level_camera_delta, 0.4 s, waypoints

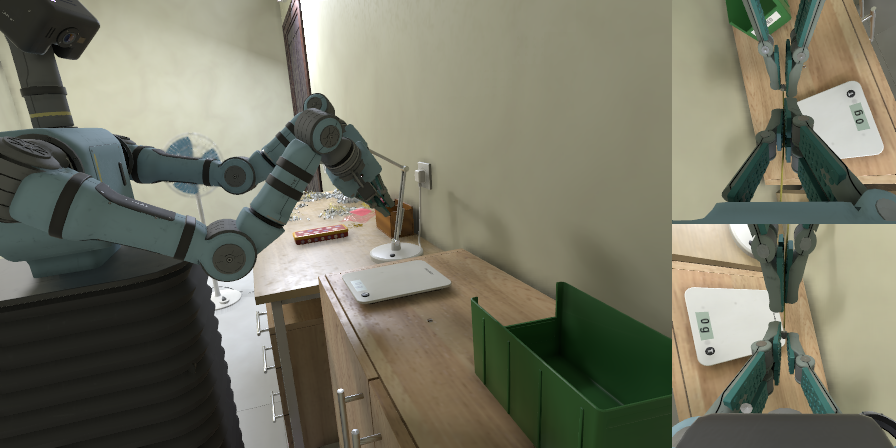R 78 175 771, 47 68 56, 84 -55 -4, 6. L 69 156 828, 46 76 -46, -84 54 6, 0. Camera 1195, -3 26 96, 99 11 0

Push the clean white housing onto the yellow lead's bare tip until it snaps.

R498496504495504500494 L500500500500500500499
